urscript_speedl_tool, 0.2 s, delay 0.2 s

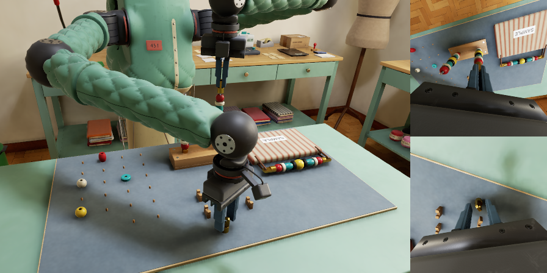R 62 461 477, 0 100 0, -65 0 -76, 32. L 53 252 776, 0 100 0, 99 0 -14, 4. Camera 500, 2 48 88, 100 -4 0

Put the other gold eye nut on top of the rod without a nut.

speedl(in_tool([0.001, 0.001, 0.005, 0.00, 0.00, 0.00]), a=5) # right
rq_move(255) # right
speedl(in_tool([0.000, 0.000, 0.000, 0.00, 0.00, 0.00]), a=5) # left
rq_move(254) # left
